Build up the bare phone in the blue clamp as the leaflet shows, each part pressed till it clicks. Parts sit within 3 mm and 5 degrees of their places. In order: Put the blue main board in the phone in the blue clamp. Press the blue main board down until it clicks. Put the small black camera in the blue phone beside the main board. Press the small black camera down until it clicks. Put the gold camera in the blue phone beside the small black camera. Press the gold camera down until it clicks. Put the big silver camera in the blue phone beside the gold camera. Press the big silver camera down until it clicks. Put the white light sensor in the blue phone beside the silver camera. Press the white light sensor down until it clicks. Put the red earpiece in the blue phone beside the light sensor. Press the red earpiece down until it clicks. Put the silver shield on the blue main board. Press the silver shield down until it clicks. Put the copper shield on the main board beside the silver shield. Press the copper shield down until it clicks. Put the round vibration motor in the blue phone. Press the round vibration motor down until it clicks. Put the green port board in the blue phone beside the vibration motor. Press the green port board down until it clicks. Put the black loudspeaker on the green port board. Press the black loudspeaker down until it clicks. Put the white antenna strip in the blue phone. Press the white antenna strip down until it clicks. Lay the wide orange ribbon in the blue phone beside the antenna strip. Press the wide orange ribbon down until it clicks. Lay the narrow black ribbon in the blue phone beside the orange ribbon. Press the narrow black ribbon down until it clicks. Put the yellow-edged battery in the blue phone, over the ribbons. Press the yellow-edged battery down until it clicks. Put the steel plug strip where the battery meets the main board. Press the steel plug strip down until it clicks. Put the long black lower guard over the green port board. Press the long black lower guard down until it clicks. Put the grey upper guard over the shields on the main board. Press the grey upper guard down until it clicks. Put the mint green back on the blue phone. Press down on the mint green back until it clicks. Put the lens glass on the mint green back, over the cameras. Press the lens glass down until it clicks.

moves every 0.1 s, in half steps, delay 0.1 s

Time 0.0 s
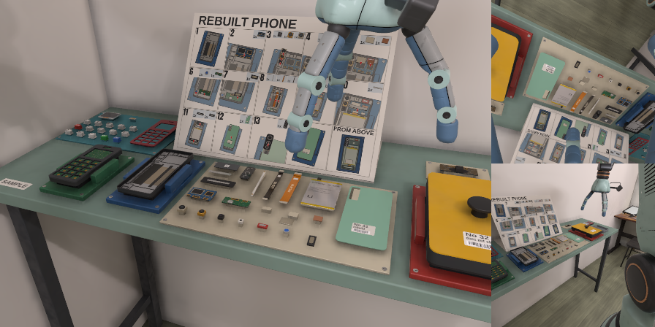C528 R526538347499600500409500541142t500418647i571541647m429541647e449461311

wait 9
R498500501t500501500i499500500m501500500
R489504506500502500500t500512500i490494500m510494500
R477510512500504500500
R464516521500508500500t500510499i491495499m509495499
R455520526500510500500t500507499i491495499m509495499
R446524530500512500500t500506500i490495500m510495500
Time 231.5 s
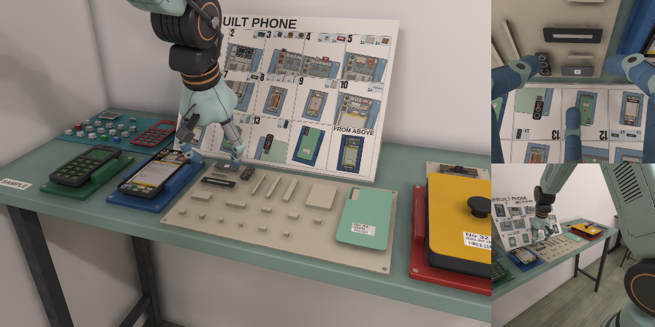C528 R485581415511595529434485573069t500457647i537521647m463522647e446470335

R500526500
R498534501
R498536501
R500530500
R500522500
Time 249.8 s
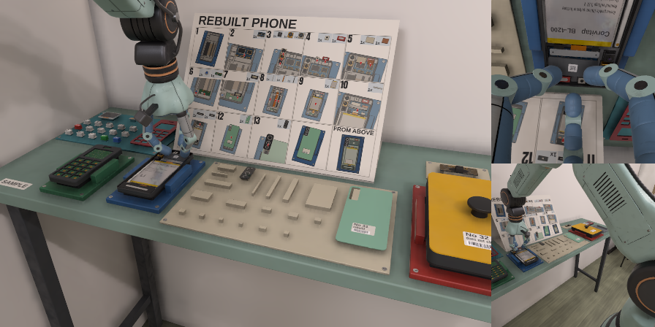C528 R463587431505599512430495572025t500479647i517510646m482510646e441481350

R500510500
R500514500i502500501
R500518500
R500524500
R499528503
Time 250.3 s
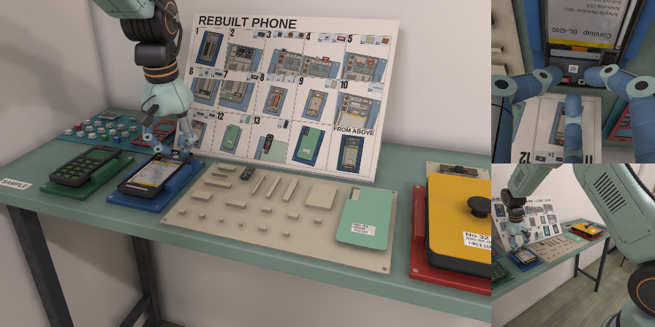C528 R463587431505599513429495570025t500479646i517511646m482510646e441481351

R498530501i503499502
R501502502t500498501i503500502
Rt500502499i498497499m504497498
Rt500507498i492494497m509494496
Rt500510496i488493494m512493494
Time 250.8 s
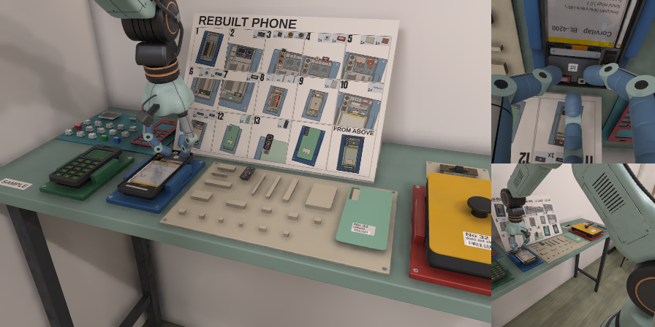C528 R463588431505599512429495570023t500480646i517510646m484509645e442481351

hold
R498500501i495497497m504498498
Rt500491504i510506505m489507505
R500488500
R500474500
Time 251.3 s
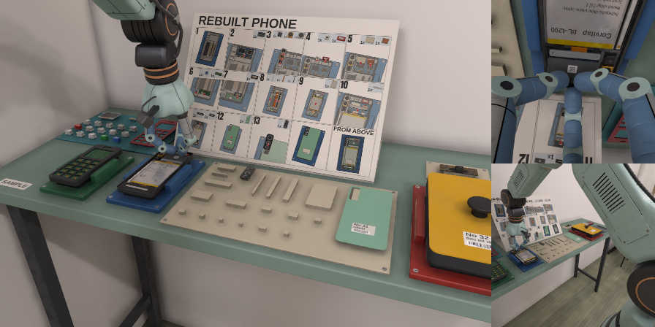C528 R463588431505599512429495570013t500484645i512506644m488507644e442481351

R500478500m496502502
hold
R500500500
hold
Rt500497500i503502500m497502500
R509496495t500485500i514508500m487508500
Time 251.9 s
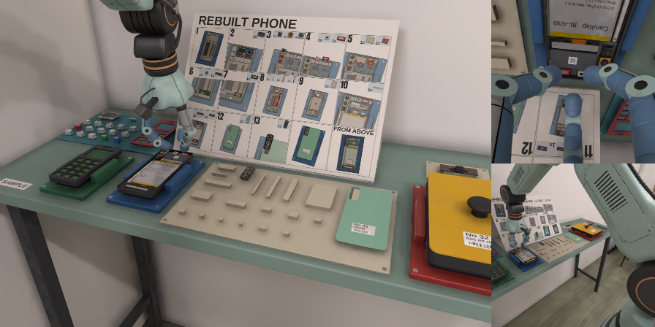C528 R463584431505599513429495570026t500479647i518510646m482511647e441480349

R519490488500502500500t500474500i523514500m477513500
R538490478498508501500t500471500i526515500m474515500
R560494467496512502500
R576498459497516504500
R583500452497518504500
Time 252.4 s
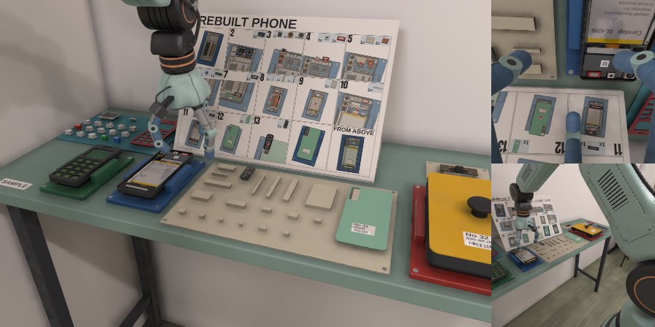C528 R473582425504599511434495575089t500447647i545526647m455526647e444478347

R589500450496518502500
R589500450496518502500
R591500449496518502500
R589500450496520502500
R589500450496518502500
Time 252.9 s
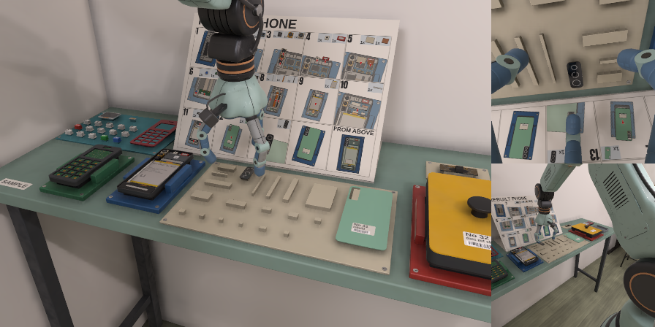C528 R497582411503600508448495586093t500445647i547527646m453528647e453478342

R590500451496518502500
R589502450496520502500
R589500450496518500500
R589500450496518500500
R589500450496518502500
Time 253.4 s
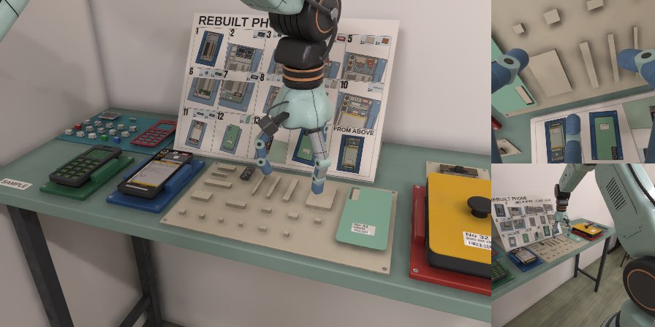C528 R522582397502600504464497593093t500445647i547527646m453528647e464482339

R584500454496518502500
R579500457496516502500
R567502463496514502500
R552502471498512501500
R536502479498508501500
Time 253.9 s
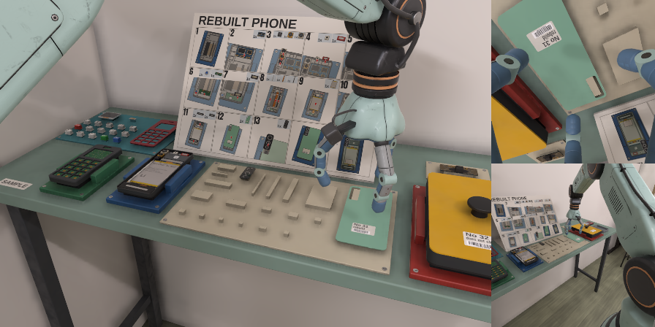C528 R543583386499600501479499598093t500445647i547527646m453528647e477489336

R526502484
R514504493499502498500
hold
hold
hold
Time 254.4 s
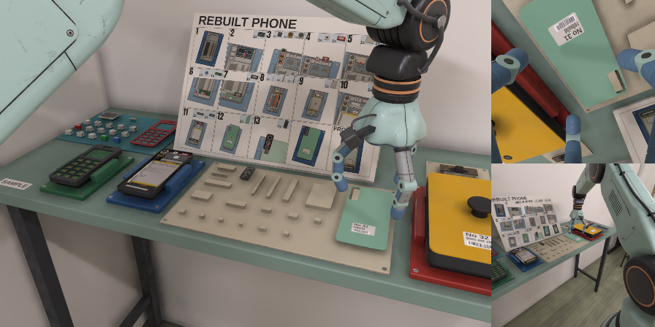C528 R548583383500600500482500598093t500445647i547527646m453528647e480492336

R500512500
R500524500
R500532500
R500536500500502500500
R500532500
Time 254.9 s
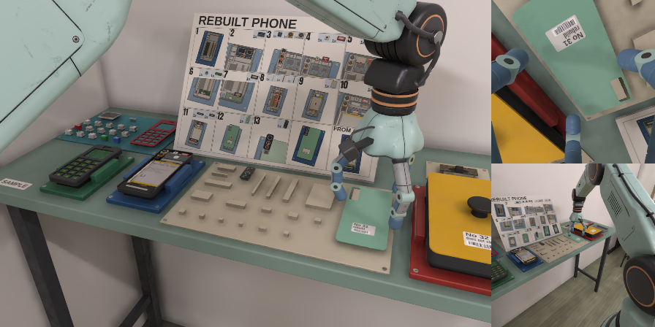C528 R547589383500600500482500598093t500445647i547527646m453528647e481494336

R500522500
R500510500
hold
hold
Rt500505500i495497500m504498500
hold
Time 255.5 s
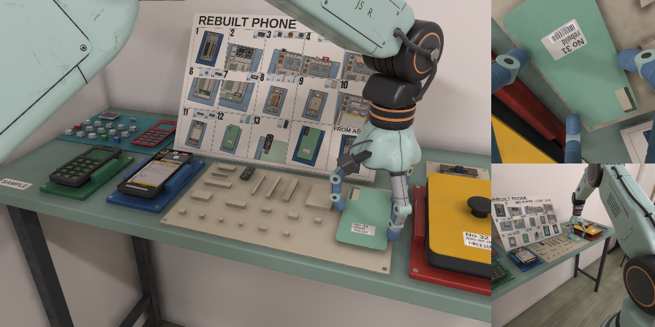C528 R548593383500600500483500599093t500445647i547527646m453528647e482496337

Rm504498500
Rt500504500i495497500m504497500
Rt500504500m504497500
R500502500t500504500m504498500
Ri496498500m504498499
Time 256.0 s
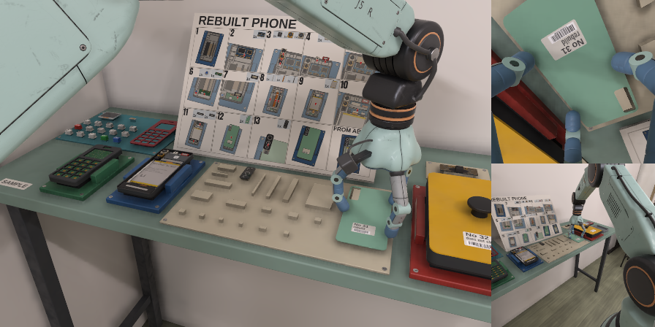C528 R547593383500600500483500599081t500451647i542524646m459524647e482496337

Rt500504499i494496500m505497499
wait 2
R498486501
R493468504
R472458510
R447460519
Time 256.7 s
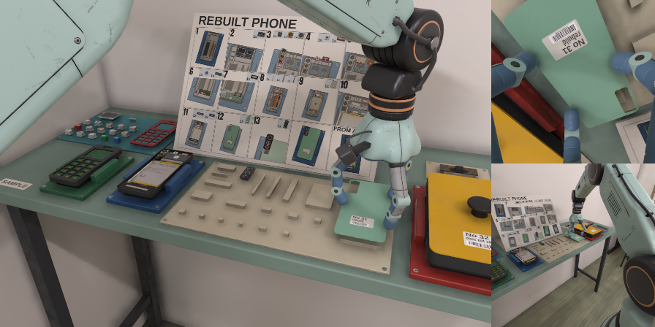C528 R546588383500600500483500599078t500452646i542525647m460521646e481494337

R423472529
R407488534
R401498535
R401500535
R401500535
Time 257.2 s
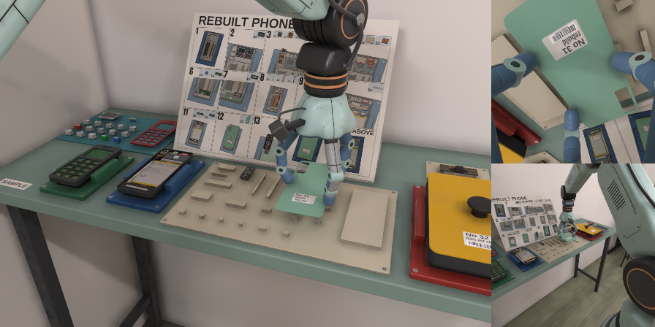C528 R523584392500600500483500599078t500452646i542525647m460521646e468483337

R399500536
R399500536
R403500534
R403498534
R399500536
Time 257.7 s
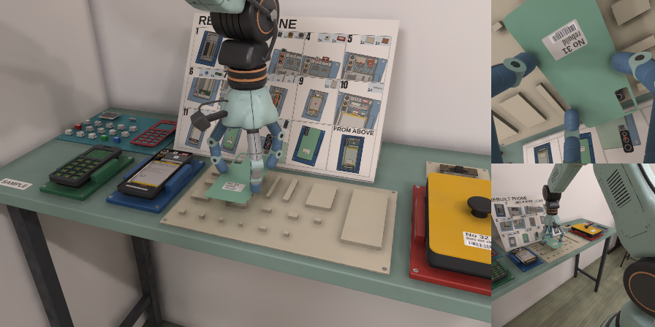C528 R496584401501600500483500599078t500453646i542525647m460521646e455477339

R401500535
R403500534
R407500534
R415500531501498502500
R430502525
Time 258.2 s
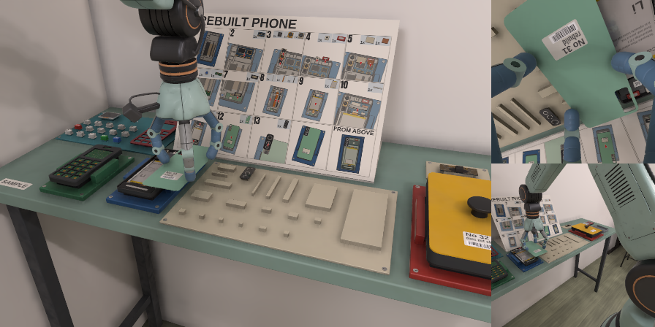C528 R469583411501600500483500599078t500453646i542525647m460521646e444474341

R445506519
R466514513
R485518506
R494514501
hold
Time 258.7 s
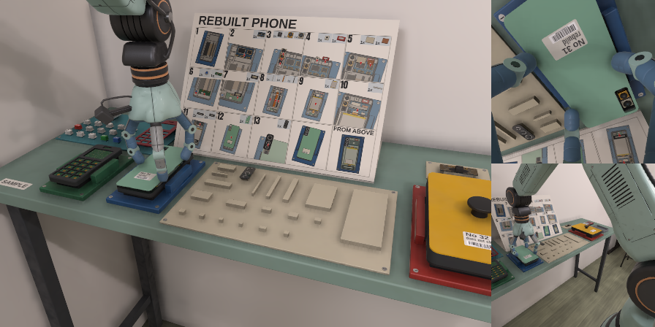C528 R458586414500600500482500598078t500453646i542525647m460521646e440475344

R500500500
hold
Ri494496499
Rt500501500i497498499m501502500
Rt500497500i501500499m496504500
Rt500494500i504502500m493506500
Rt500493500i505502500m493506500
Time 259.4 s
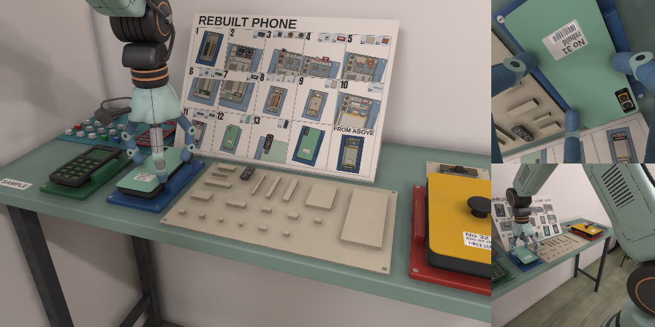C528 R458587414500600500482500598081t500451646i542525646m459523646e440475344

Rt500496500m496503500
hold
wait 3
R498498501
R493488504502500504500
R485480506503500505500
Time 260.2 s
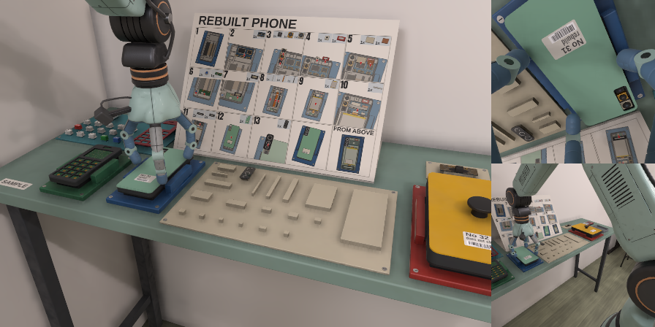C528 R458586415500600500482500598092t500446646i547527646m454527646e440475344

R472484512504500512500
R460492518505500518500
R464498517506500515500
R474498511506502511500
R488498506
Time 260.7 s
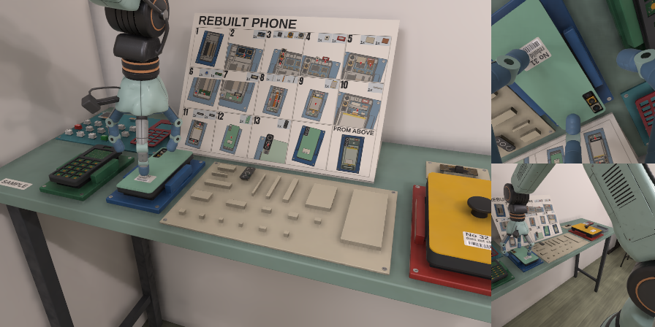C528 R449583418488599504483494598092t500446646i547527646m454527646e440475344

hold
hold
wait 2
R500502500
R499506498
R499510498
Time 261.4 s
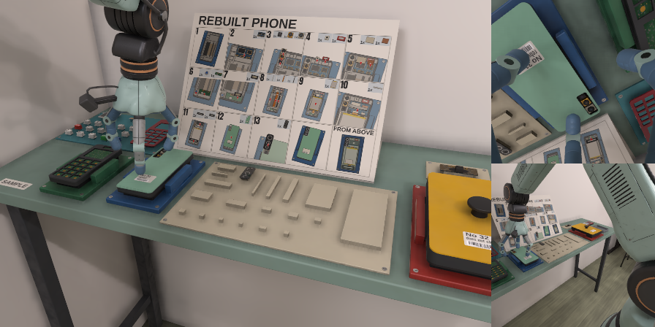C528 R448583419487599505484493598092t500446646i547527646m454527646e439475344

R499510498498498501500
R500512500
R500512500500500500500
R500512500
R500514500
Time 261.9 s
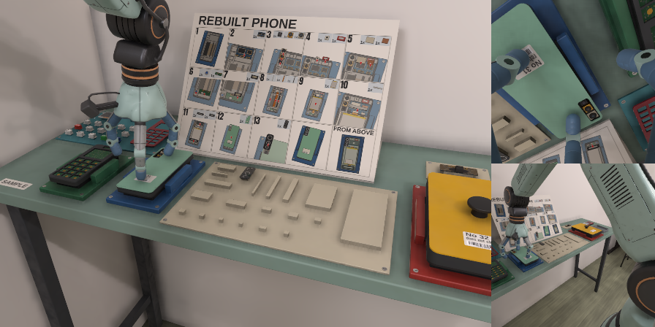C528 R448586419487599505483493598092t500446646i547527646m454527646e440476345

R500518500
R498522501m499500501
R498526501t500500501
R498528501
R497534499m498500502
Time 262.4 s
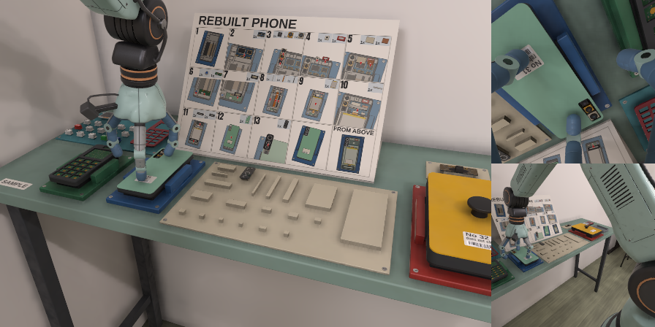C528 R448586419488599504483494598092t500446646i547527646m454527646e440476346

R497538499
R502502504500500500500m497499502
R499502503502500504500
hold
Rm500500501
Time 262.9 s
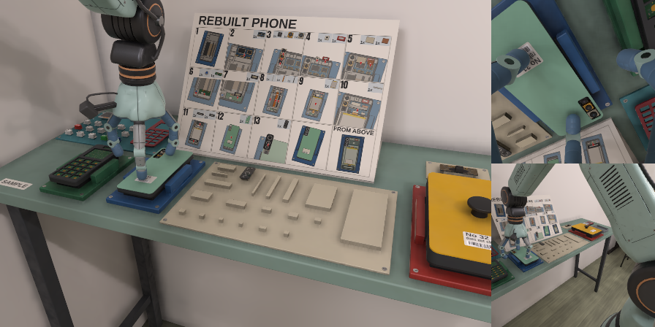C528 R449586419490599504483494598093t500446647i547527646m452527647e439476346

Rm501499500
R500506500499500503500
R499506498t500499500
R498506496500500504500
Rm502498500
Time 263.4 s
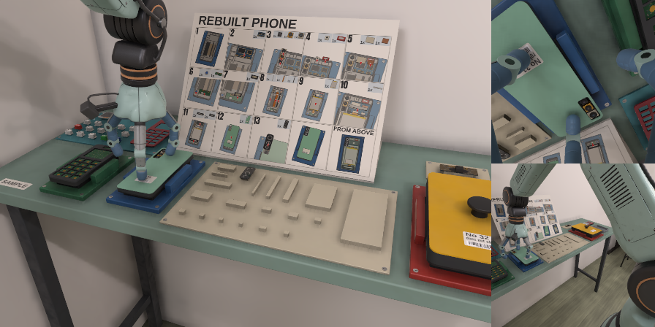C528 R448586419489599505483494598093t500447647i547527646m452528647e439476345

R497494499t500498500
R497476499
R500470500
Rt500501500m500501500
R500496500t500501500m500501500
